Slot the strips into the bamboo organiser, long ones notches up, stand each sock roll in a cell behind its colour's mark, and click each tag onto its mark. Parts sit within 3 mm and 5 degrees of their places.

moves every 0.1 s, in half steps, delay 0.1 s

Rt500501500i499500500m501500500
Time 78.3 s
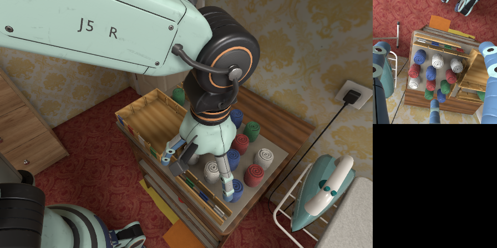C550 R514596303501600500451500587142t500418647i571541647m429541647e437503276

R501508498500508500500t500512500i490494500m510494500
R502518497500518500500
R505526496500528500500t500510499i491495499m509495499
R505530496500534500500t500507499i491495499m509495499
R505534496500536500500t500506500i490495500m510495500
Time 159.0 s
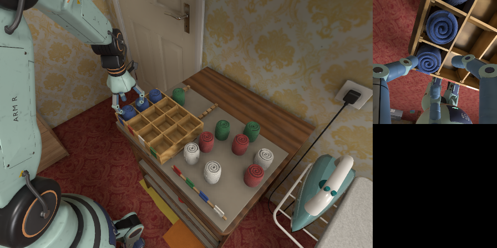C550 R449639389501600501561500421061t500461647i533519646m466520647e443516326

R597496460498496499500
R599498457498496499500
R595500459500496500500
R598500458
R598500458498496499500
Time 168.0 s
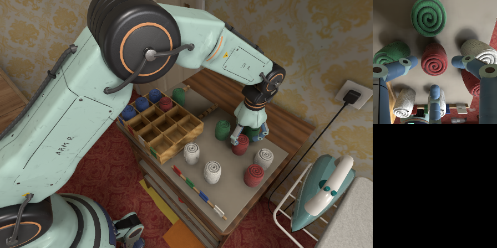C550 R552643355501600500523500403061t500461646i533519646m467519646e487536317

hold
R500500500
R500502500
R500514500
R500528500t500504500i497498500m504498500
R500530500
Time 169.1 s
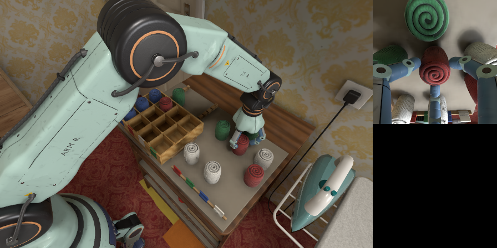C550 R552650356501600500522500402050t500467646i529516646m472517646e489539319

Rt500523491i473485486m528483485
Rt500521491i474485487m527484486
R500490500t500520492i476487489m525485488
R500472500t500519493i477487490m524486489
R496446502t500518493i478487490m523486489
R488420506
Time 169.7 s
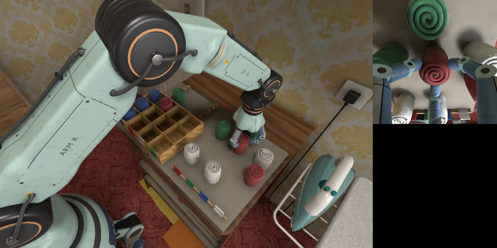C550 R552647356501600500522500402046t500469646i527515645m473516645e488538318

R470410513
R450418520
R431438529t500517494i479488491m522486490
R413460537
R406480540
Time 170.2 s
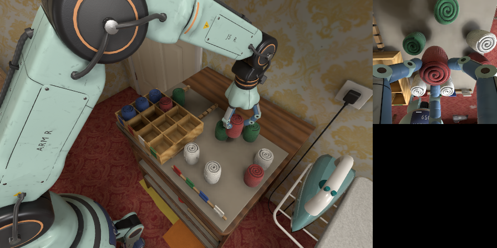C550 R541626360501600500522500402046t500469646i527515645m474516646e476525315

R402492542
R401498543
R402500542
R403500540
R400500540
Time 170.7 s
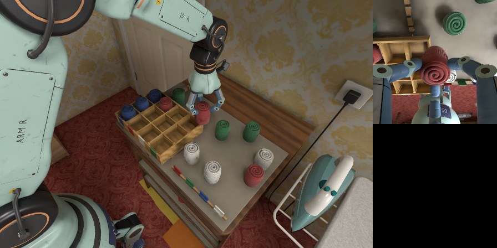C550 R514623372501600500522500402046t500468646i527515645m473516646e462518316

R405500541
R401500543
R402502542
R406506540
R413516537m521486490
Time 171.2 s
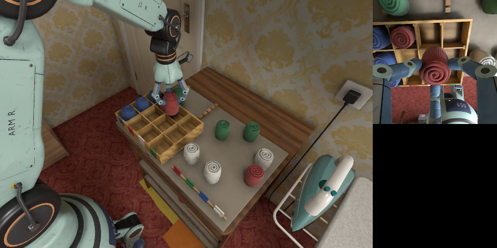C550 R487624383501600500522500402046t500468646i527515645m473516646e452514317

R423530533
R442540524
R472540511
R489530504
R499514502
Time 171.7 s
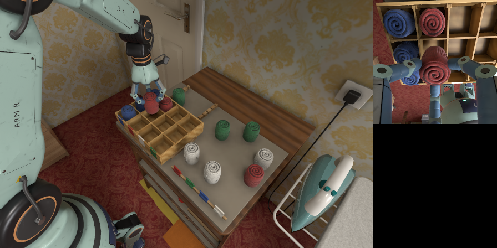C550 R469632391501600500522500402046t500468646i527515645m473516646e449516324

hold
hold
R500520500
R500540500
R500554500
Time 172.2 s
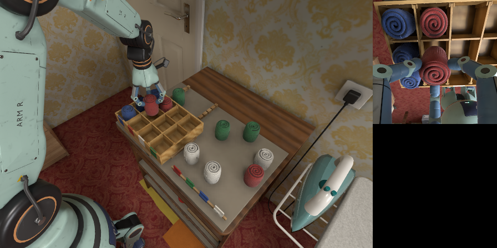C550 R468635391500600501522501402046t500468646i527515645m473516646e449518326

R500554500501500498500
R500544500
R498532499t500513496i485491494m516490494
R498516499t500504499i495497499m506496499
R500504500t500499500i501501500m499500500
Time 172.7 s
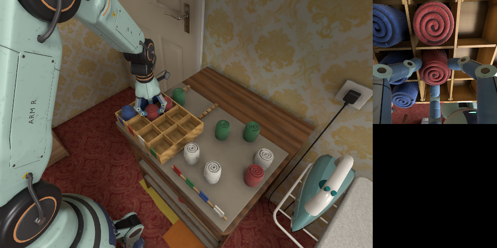C550 R468648391501600501522501402047t500468646i527515645m473516646e452523332

Rt500497500i502501500m498501500
hold
hold
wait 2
R500482500t500498500i502501500m498501500
R504466498
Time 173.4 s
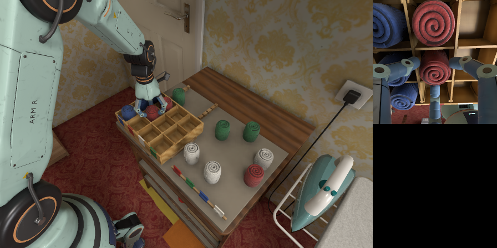C550 R468648391501600501522501402052t500465646i529517646m471517646e452523332

R517458488t500498500i503502500m497502500
R535462473t500498500m497502500
R557472457i502501501
R575482446
R585492439i501501501
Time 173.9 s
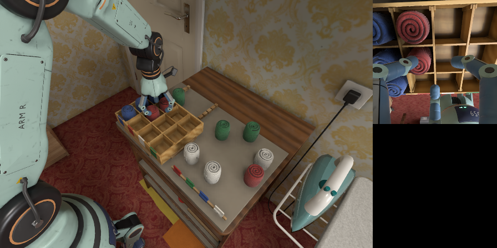C550 R478638384501600501522501402060t500462646i533519646m467519646e452518324

R584498438
R584500438
R587500437
R584500441
R587500437
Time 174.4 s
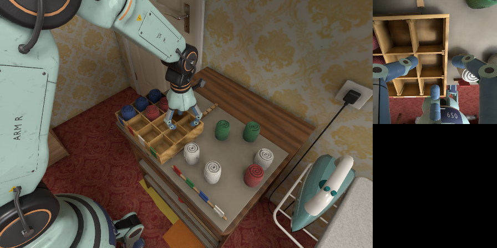C550 R502638366501600501522501402061t500462646i533520647m467519646e460517316

R584500438
R584500438
R584500438
R585500439
R585500439
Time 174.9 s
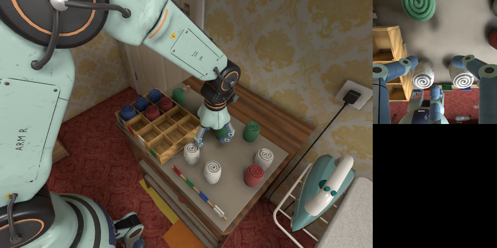C550 R526638349501600501522501402061t500462646i533520647m467519646e469519311

R585500439
R583502439
R581504441
R577510443
R570514450
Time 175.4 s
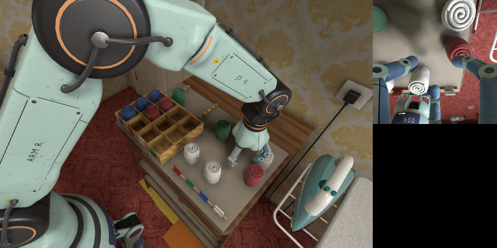C550 R549638332501600501522501403061t500462646i533520647m467519646e481525306

R549522464
R526524482
R509516494
hold
R499500502500500500500
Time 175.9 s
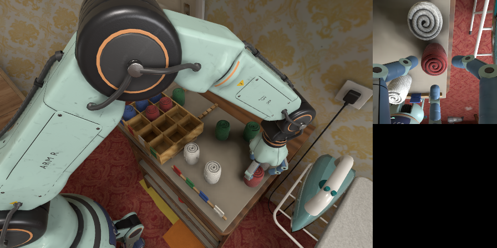C550 R558643325501600500522500402061t500462646i533520647m467519646e489531304

hold
R500500500
R500502500
R500514500
R500528500t500504501i496497500m503498501
R500530500
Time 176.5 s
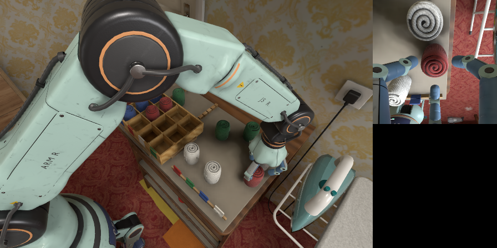C550 R558644325501600500522500402061t500462646i533520647m467519646e489532304

R500526500t500504500i495497500m504498500
R500514500t500505500i496498500m505497500
Rt500507498i492496497m508495497
Rt500515495i483490493m518490493
R500502500t500519493i476486489m523486489
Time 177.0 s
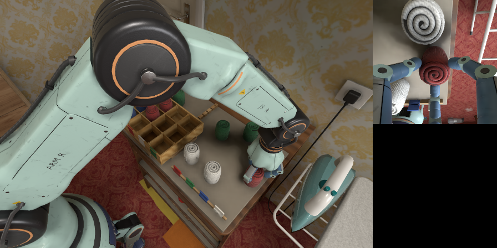C550 R558650325501600500522500403049t500468646i528516646m472517646e491534305

Rt500517494i479488491m521488491
Rt500515495i481489492m519489492
R500490500t500514495i483490493m518490493
R500472500t500513495m517490493
R496446502t500513496
R488420506i484491494m517491494
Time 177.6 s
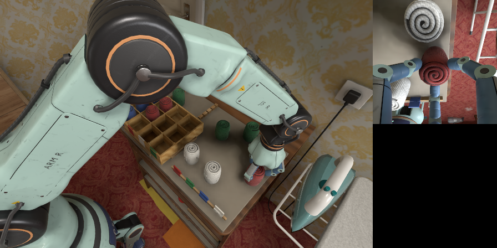C550 R558645325501600500522500402047t500469646i527515646m472516646e490533304

R471410516
R451418526
R434436535t500512496m516491494
R418462543
R409480549
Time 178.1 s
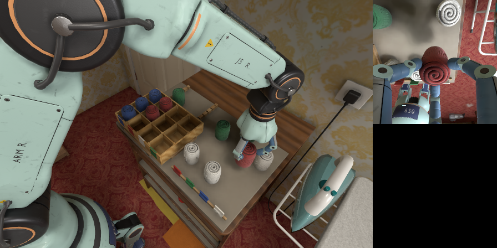C550 R545625332502600501522500402047t500469646i527516646m472516646e476521303

R405492551
R403498550i485491494m515492494
R407500548
R406500550
R405502551
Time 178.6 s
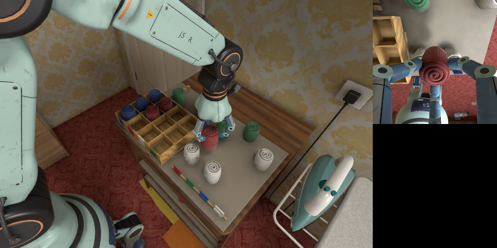C550 R519623346502600500522500402047t500469646i527515646m472516646e460512304

R406502550
R406500550
R406500550
R406500550
R405500551
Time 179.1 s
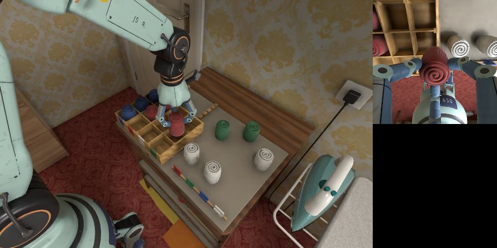C550 R492623360502600500522500402047t500469646i527515646m472516646e450509304

R407500551
R406502550
R410506548
R415518547
R426532542
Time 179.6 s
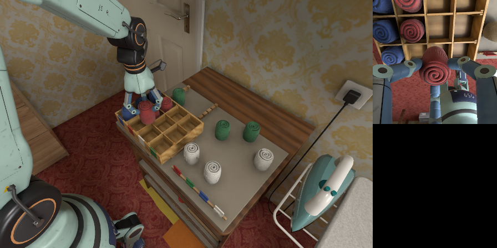C550 R466624373502600501522500403047t500469646i527515646m472516646e444508307

R446540529
R471540516
R491528506
R499514502
hold
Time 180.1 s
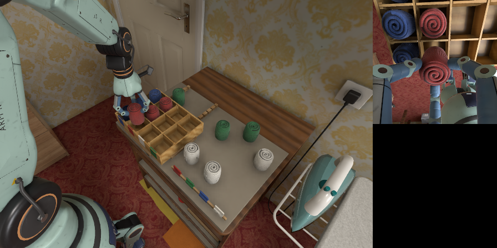C550 R456633379501600501522501402047t500469646i527515646m472516646e444511316

R500500500
hold
R500510500
R502528501
R502544501
R500552500
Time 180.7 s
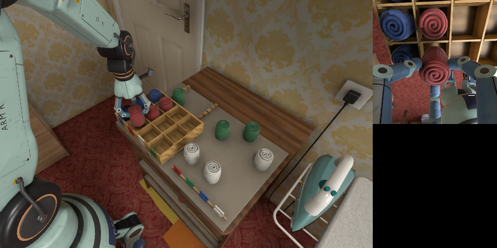C550 R456636379500600501522501403047t500469646i527515646m472516646e444512318

R500548500
R500536500
R500524500t500506499i492496498m508496498
Rt500499500i499500500m501500500
Rt500498500i502501500m498501500
